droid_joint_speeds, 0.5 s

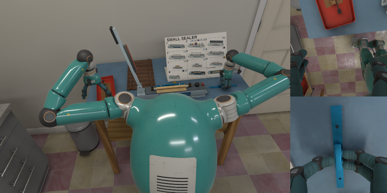R joints 103 94 -68 111 99 -84 -145, 490 -333 7, 6 2 -100, -99 -14 -6, 13, tips 0 -16 129, 12 15 130, -12 14 131. L joints 127 146 -55 137 -45 116 -60, 183 404 173, 0 0 -100, 0 -100 0, 126, tips 0 75 145, 12 -74 147, -12 -74 147. Torso joints 353. Base. Camera -548 11 826, 74 13 -66, 11 -99 -8

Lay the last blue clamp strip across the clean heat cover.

[0.00, 0.00, 0.00, 0.00, 0.00, 0.00, 0.00, 0.97, 0.000, 0.006, 0.000, 0.000, -0.012, -0.002, 0.000, -0.010, 0.000, 0.00, 0.00, 0.00, 0.00, 0.00, 0.00, 0.00, 0.00, 0.000, 0.000, 0.000, 0.000, 0.000, 0.000, 0.000, 0.000, 0.000, 0.000, 0.000, 0.000, 0.000]
